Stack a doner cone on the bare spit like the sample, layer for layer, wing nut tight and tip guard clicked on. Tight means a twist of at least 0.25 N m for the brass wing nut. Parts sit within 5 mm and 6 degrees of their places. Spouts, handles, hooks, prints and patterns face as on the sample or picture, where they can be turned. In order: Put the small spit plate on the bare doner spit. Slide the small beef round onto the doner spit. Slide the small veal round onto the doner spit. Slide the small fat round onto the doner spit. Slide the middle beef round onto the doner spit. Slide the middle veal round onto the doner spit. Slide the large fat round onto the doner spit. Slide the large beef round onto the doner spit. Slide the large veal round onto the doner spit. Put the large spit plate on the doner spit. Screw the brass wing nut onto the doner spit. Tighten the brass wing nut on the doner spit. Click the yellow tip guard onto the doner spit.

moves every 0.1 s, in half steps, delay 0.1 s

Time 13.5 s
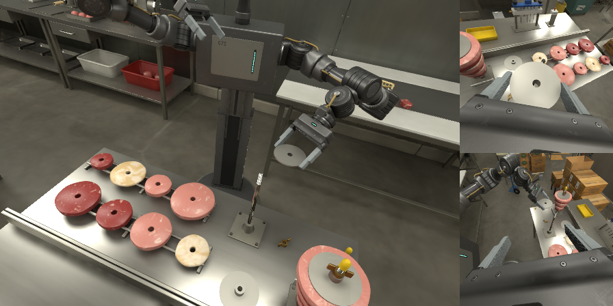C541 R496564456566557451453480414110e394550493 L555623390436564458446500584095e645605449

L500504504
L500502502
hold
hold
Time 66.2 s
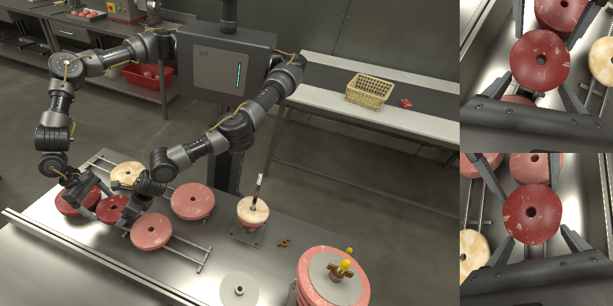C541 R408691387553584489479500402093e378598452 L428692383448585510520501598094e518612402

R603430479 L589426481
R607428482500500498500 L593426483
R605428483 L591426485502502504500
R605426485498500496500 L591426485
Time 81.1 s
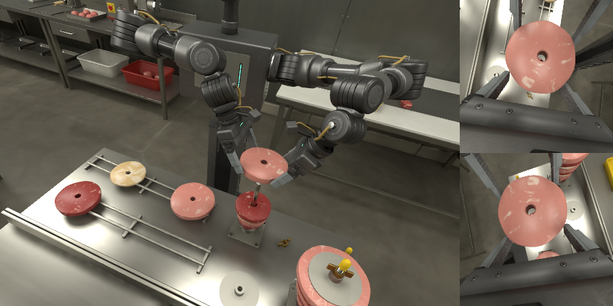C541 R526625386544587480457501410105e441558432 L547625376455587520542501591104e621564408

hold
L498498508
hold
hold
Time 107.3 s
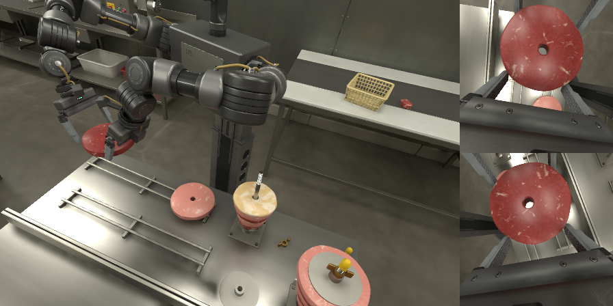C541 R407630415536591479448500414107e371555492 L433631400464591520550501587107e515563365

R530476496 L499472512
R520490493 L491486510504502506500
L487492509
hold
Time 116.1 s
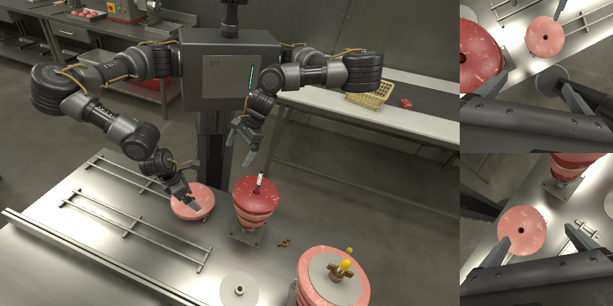C541 R483675390542589520544500410110e402582393 L518652419471595486453498588109e593566413

R451540515500494502500e465536518 L436596495493496510500
R455538514500494504500e473528515 L455606488491498510500
R461534510500494504500e479522511 L469606482492498508500
R468528506e482514509 L483598479494498506500
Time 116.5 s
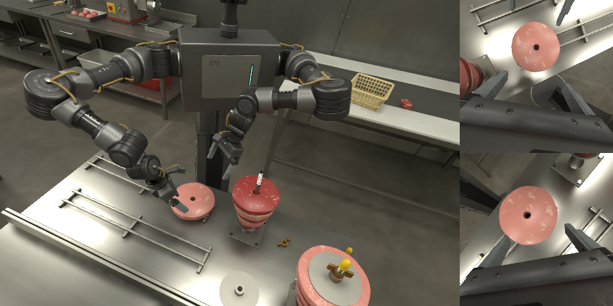C541 R472683394540589522548500412110e394589397 L503671419465592482451498587109e580585407

R474522505500498502500 L493582480494500504500
R484512503 L501552486
R492506504500498502500 L502526494496500502500
R498502502 L502510496
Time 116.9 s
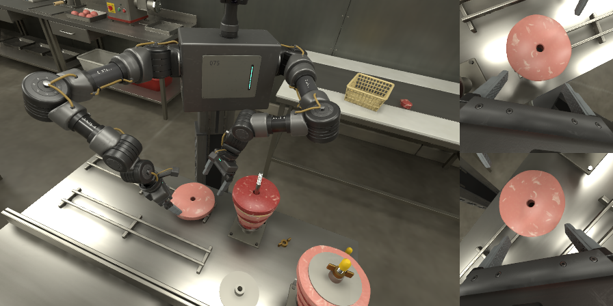C541 R466688395538590523550501413110e391591399 L500688415463590479450500587109e580602407

hold
R500500500
hold
hold
R500506500 L500508500
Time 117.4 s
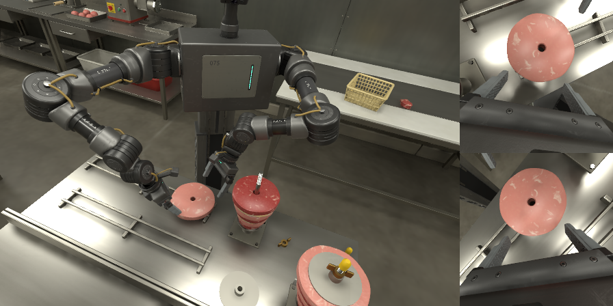C541 R466689395538590523550501414110e391591399 L501689415462590478450501587109e580604407

R500518500 L500518500
R500536500 L500536500e500530504
R500550500 L500550500e502536504
R500550500 L500550500e504540506
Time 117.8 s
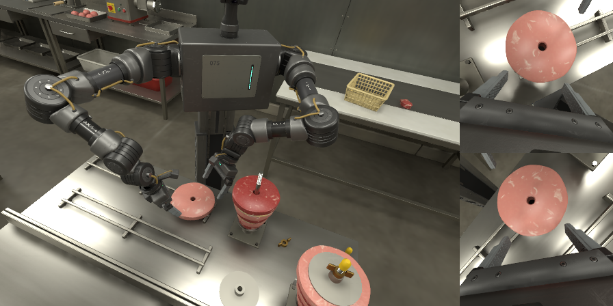C541 R466692395538590523550501414110e392594398 L500693415462590478450501587109e581607408

R500540500 L500538500
R504526504 L496524498
R512512507 L490510493
R517502511 L482502491
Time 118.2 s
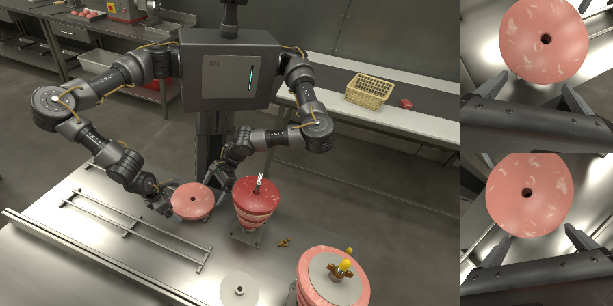C541 R466701395538590523550501414110e394599397 L500701414462590478450501587109e581614409

R521500513500500500497 L479500489500500500497
R517500513 L481500489
R519500513 L481500487
hold
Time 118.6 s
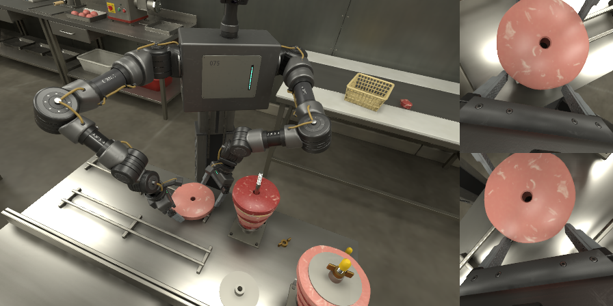C541 R468701396537591522550501413109e396600396 L498701414464591479451501587109e578614409

hold
hold
R519500511502498494497 L483498489498498506497
hold
L483498489
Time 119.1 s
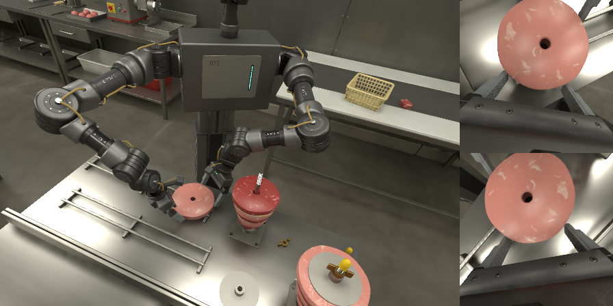C541 R468701396536591521550501413108e396600396 L498702413464591479450500587108e578614409

hold
R517500511
hold
R517498511 L483496489
R517494511 L483492489
R517482511 L483482489
R517468511 L482466491
R519452511 L484450493
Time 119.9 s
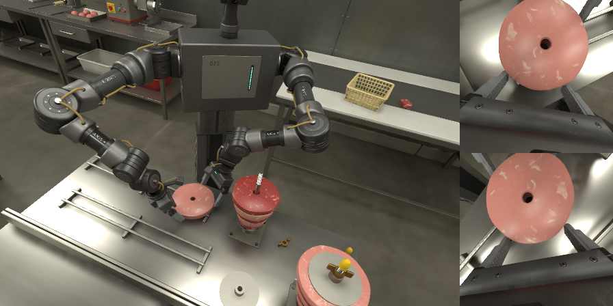C541 R468700396535591521550501413107e396599396 L498701413465591479450500587107e577613408

R521440513 L486436495
R527422513e494454504 L492418496
R533406516e498444504 L498402498
R539394516e498442506 L504390498
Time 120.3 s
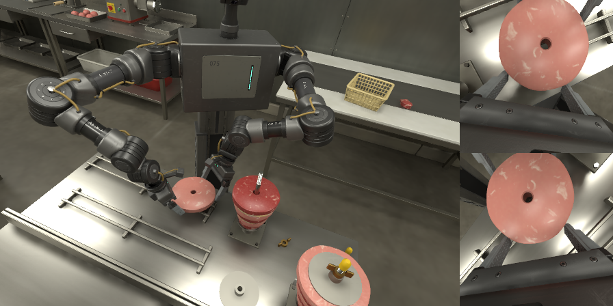C541 R469689396535591521550501413107e394592397 L499690413465591479450501587107e577604407

R545386516504500494500e504438504 L510382497496502508500
R549388515504502494500e508438504 L514384495
R554388511e516436503 L520384491
R560392507504502492500e520440503 L527388485498502508500
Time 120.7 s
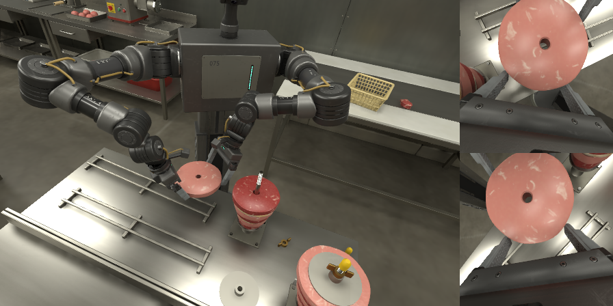C541 R474668397535591521549501413107e395578398 L504668414465591479451501587107e582584408

R564394503 L531390482498504508500
R570398500502502492500 L537396476496504508500
R576402496502502494500 L546400472496504508500
R583410490502502494500 L552406465498504508500e590450549
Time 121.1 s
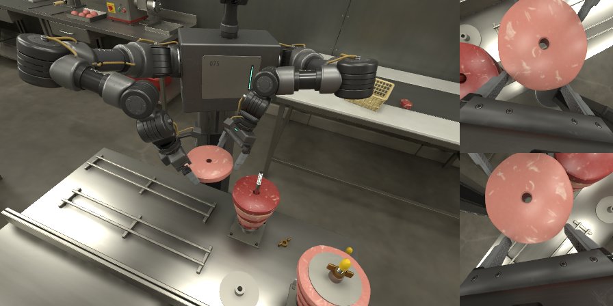C541 R483647396536591520546501411107e400565399 L513647412464591480453501588107e595566413

R589418485502502492500 L558414459498504508500
R595428477500502492500 L565424451496504508500
R600440467500502492500 L569436444496504508500
R602456461500502492500e585476484 L571452438498504508500
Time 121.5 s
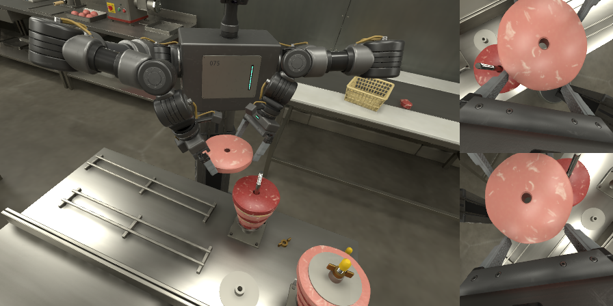C541 R497630390537591519543502410108e412555397 L528631406464591482457501590107e613557424

R604472455500502492500 L572468432498504508500
R596486455500502492500 L566484431498504508500
R582500462 L551496439
R561506475 L528502453
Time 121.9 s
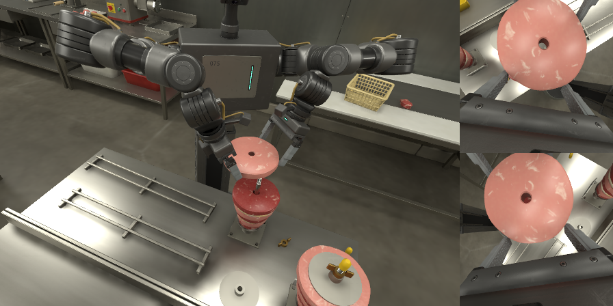C541 R514624379537591518539502408108e429551393 L545625394463591484461500592107e627559432

R541502488498498492500 L506500470
R526498501 L491498483496500506500
R520496507
hold
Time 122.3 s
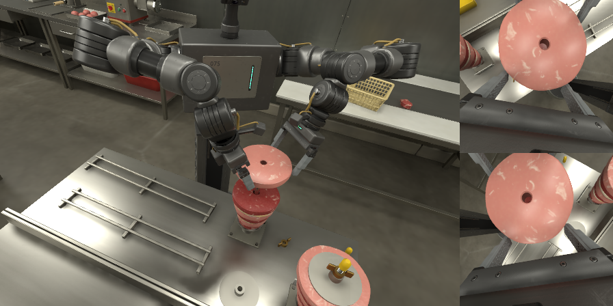C541 R520626374537591518538502408107e437552392 L552626388463591484461500592107e630561433

hold
hold
hold
hold
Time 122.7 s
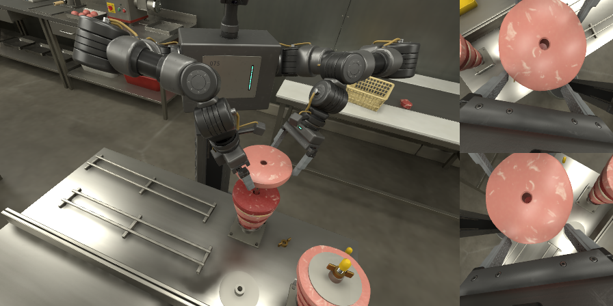C541 R521626374538591517539502408107e437553392 L552626388463591483461501592107e630561433

hold
R517494515 L482494499
R517498517 L482496499
R517506515 L482506499
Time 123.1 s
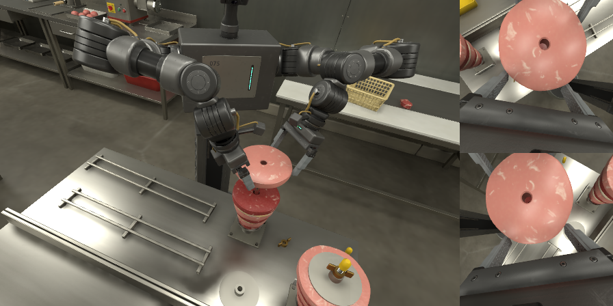C541 R521626374538591517539502408107e437553392 L552626388463591483461501592107e630561433

R517520513 L482520497
R517544511 L482542495
R518566509 L482562493e505542486
R518580509 L482578493e505550484
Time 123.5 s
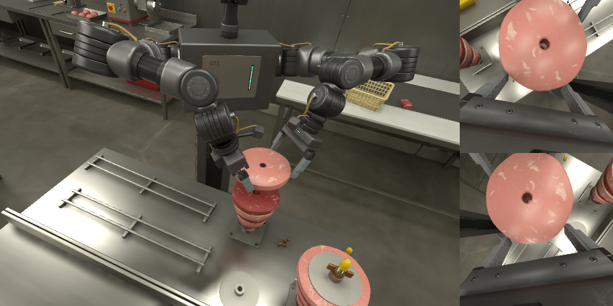C541 R521631375538591517538501408107e437556390 L552631389463591483461501592107e630564432

R519582511 L482582493
R517572513 L482572495
R517558513 L482556497
R517536513 L482534497
